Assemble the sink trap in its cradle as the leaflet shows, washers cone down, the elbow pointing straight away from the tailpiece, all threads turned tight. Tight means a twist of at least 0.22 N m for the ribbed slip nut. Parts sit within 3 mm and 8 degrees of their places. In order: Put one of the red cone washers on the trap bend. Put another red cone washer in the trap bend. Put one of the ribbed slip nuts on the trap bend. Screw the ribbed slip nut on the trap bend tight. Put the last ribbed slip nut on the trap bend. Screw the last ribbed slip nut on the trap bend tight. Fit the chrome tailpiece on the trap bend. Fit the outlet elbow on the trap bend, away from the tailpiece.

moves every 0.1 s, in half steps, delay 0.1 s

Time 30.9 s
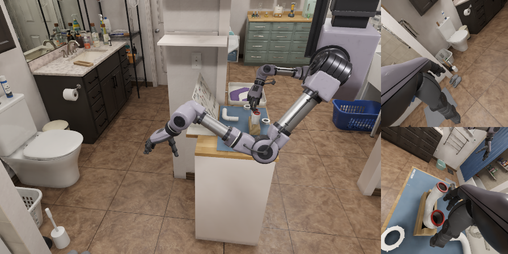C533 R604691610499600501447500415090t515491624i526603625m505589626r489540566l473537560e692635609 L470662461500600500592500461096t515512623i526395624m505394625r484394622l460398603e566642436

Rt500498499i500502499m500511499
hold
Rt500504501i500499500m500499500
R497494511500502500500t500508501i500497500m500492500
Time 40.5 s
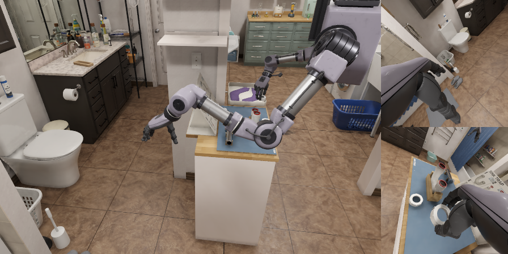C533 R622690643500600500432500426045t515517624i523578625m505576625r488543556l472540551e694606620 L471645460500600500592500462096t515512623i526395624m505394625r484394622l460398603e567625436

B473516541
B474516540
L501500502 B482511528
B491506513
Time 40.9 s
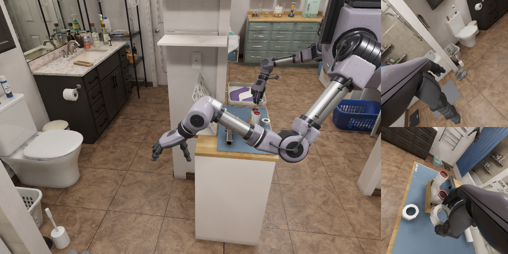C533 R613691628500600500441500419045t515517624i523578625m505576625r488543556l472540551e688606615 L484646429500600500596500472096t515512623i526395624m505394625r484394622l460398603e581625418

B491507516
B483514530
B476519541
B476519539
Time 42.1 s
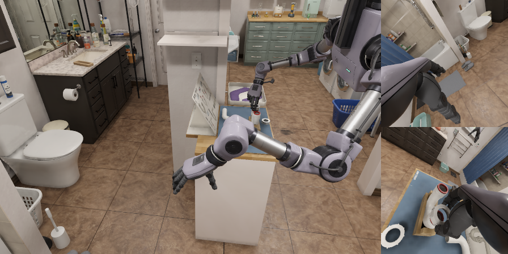C533 R604690610500600500453500412045t515517624i523578625m505576625r488543556l472540551e679606606 L503645396500600500599500486096t515512623i526395624m505394625r484394622l460398603e602625395

hold
R500502500
R500506500
R502510499
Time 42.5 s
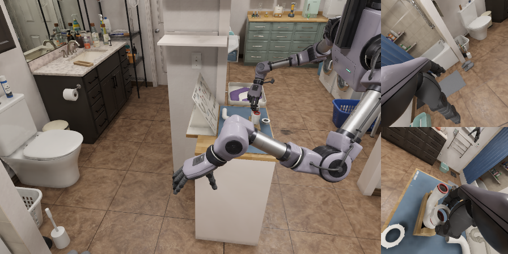C533 R604691610500600500453500412045t514517624i523578625m505576625r488543556l472540551e679607605 L503645396500600500599500486096t515512623i526395624m505394625r484394622l460398603e602625395

R502514499
R500514500
R500512500
R500508500
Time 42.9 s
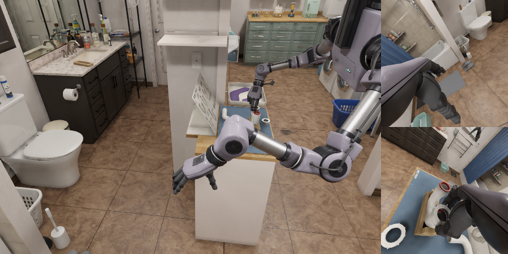C533 R604694610500600500453500412045t514517624i523578625m505576625r488543556l472540551e679609604 L503645396500600500599500486096t515512623i526395624m505394625r484394622l460398603e602625395

R500504500500508500500
R501502502500544500500
R503504501500580500500
R504504501500586500500
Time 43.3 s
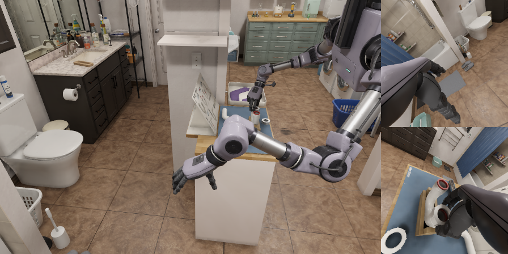C533 R604694610500600500434501425045t513517624i523578625m505576625r488543556l472540551e681607604 L503645396500600500599500486096t515512623i526395624m505394625r484394622l460398603e602625395

R504502501500578500500
R504502501500572500500
R504502499501570502500
R504502499501570502500
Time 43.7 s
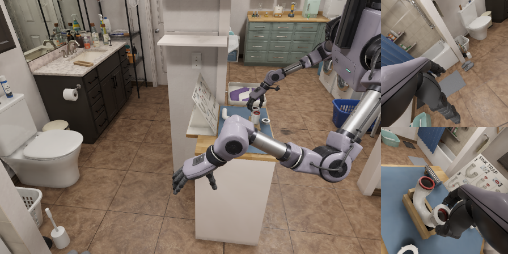C533 R605694611501600500403501474045t514517624i523578625m505577625r488543556l472540551e693602604 L503645396500600500599500486096t515512623i526395624m505394625r484394622l460398603e602625395

R501502497501572502500
R501502497503578501500
R501502497503584501500t504520496
R501502497502592499500
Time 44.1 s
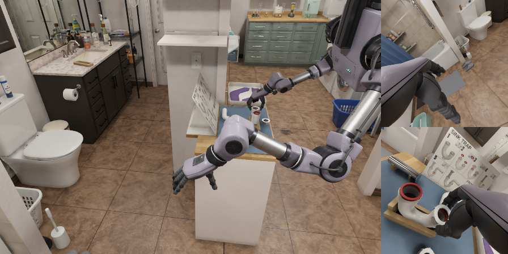C533 R605695610500600500405500530045t513517624i523578625m505577625r488543556l472540551e701611592 L503645396500600500599500486096t515512623i526395624m505394625r484394622l460398603e602625395

R501502497502598499500
R501502497503604501500
R499502498502606499500
R499502496502606499500
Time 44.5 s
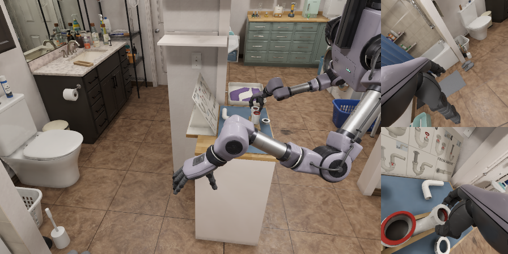C533 R605695610500600500451500587045t514517624i523578625m505577625r488543556l472540551e698627574 L503646396500600500599500486096t515512623i526395624m505394625r484394622l460398603e602625395

R499502496502604499500
R499502496499606498500
R497502497499604498500
R497502497501606497500
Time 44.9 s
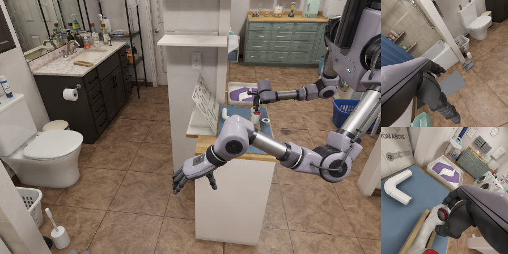C533 R605695610499600499527501596045t514517624i523578625m505577625r488543556l472540551e680639561 L503646396500600500599500486096t515512623i526395624m505394625r484394622l460398603e602625395

R497500497501602496500t503518497i499490499m500492498
R499500496499574496500t501508499i500495499m500497499
R499500498499532498500t500499500i500501500m500500501
Rm500501500
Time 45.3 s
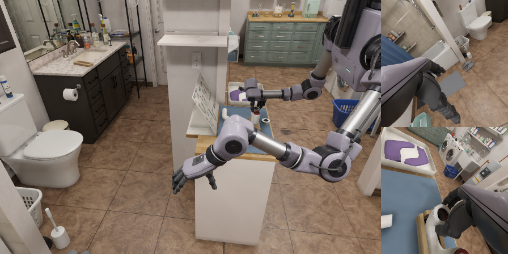C533 R605695609500600500578500563046t514517624i523579625m505577625r488543556l472540551e661640561 L503645396500600500599500486096t515512623i526395624m505394625r484394622l460398603e602625395

hold
Rt500499500i500501500m500501499
Rt500498500i500502500m500502500
Rt501494500i501506500m500506500r500499502l500499501
Rt501493500r500499505l500499504
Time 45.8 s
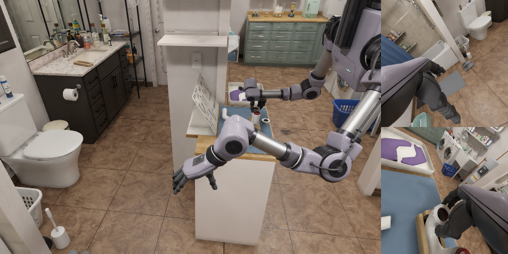C533 R605695609500600500579500562051t514514624i524581625m505579625r488543556l472540551e660640561 L503645396500600500599500486096t515512623i526395624m505394625r484394622l460398603e602625395

Rt501495500i500503500m500504500r500497506l500499504
Rr500498506l500499505
Ri500499500r500499505l500499504
R500500500500498500500l500499504
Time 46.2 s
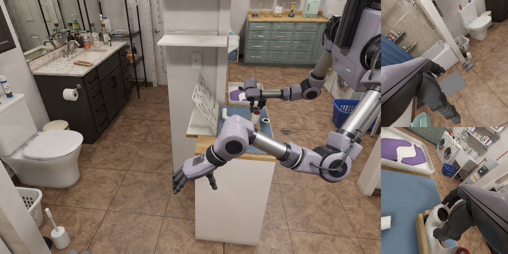C533 R605695609500600500579500562062t515508624i524585625m505584625r489540564l473538557e660640561 L503645396500600500599500486096t515512623i526395624m505394625r484394622l460398603e602625395

R500500500500468500500r500500502
R501502502500428500500
R504502501500406500500r500500501
R503500501500398500500
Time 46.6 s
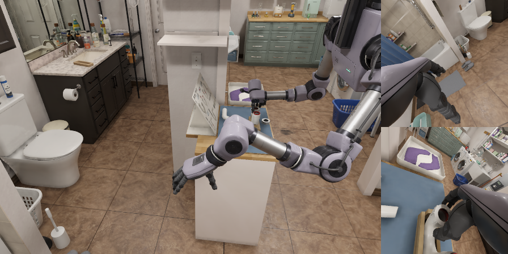C533 R605695609501600500543500590062t515508624i524585625m505584625r489540566l473538559e671640559 L503645396500600500599500486096t515512623i526395624m505394625r484394622l460398603e602625395

R501500502501398502500
R501500502501396502500
R501498502501400502500
R501498502499398503500
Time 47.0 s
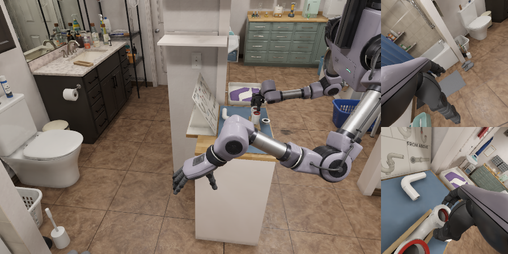C533 R605695610501600500478500597062t515508624i524585625m505584625r489540566l473538559e687636563 L503645396500600500599500486096t515512623i526395624m505394625r484394622l460398603e602625395

R501500502499396503500
R500498500499398503500
R499498498498402501500
R498498501498406501500
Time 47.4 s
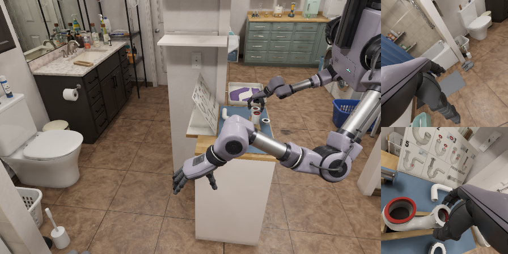C533 R605695610501600501416500554062t515508624i524585625m505584625r489540566l473538559e701622579 L503646396500600500599500486096t515512623i526395624m505394625r484394622l460398603e602625395

R499498503499414503500
R501498502499422503500
R500500500498428501500
R498500501497428499500
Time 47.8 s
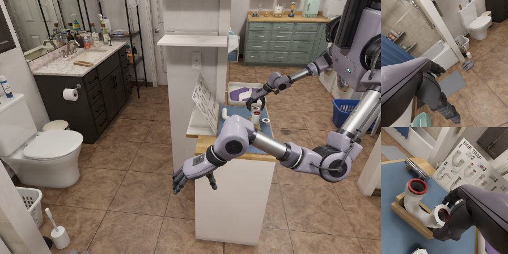C533 R605695610500600501400500495062t515508624i524585625m505584625r489540566l473538559e699609595 L503646396500600500599500486096t515512623i526395624m505394625r484394622l460398603e602625395

R498498501497430499500
R499496498497430499500
R499498498497420499500
R497498499498408501500
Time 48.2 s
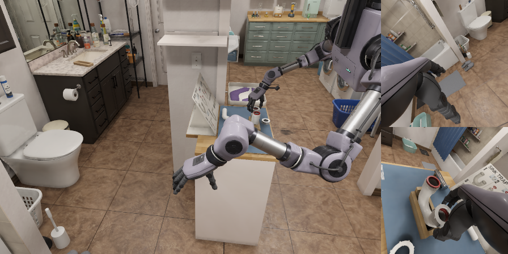C533 R605695610500600501417501444062t515508624i524585625m505584625r489540566l473538559e690603605 L503646396500600500599500486096t515512623i526395624m505394625r484394622l460398603e602625396

R499496496498398501500
R501498496497398499500
R499500498499398498500
R499498498499398498500
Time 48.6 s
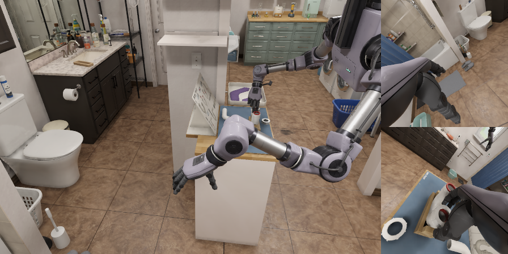C533 R605695610499600500487500401062t515508624i524585625m505584625r489540566l473538559e670616599 L503646396500600500599500486096t515512623i526395624m505394625r484394622l460398603e602625396

R499498498499424496500
R499498498501466496500
hold
hold
